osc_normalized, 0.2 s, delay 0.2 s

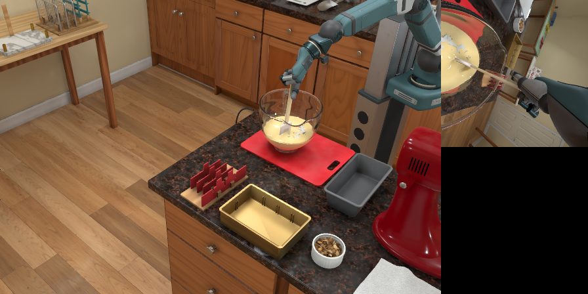R -31 -742 1194, -63 -54 -55, 73 -65 -20, 0, tips 66 95 79, 23 45 58, 5 45 53. Base. Camera 968 -1634 1915, -66 45 -60, 55 83 1

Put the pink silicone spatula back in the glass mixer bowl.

[-0.192, 0.042, 0.088, -0.010, 0.124, 0.023, 1.00, 0.000, 0.000, 0.000, -0.003, 0.011, -0.009, 0.000, 0.010, -0.001, 0.000, 0.000, 0.000]
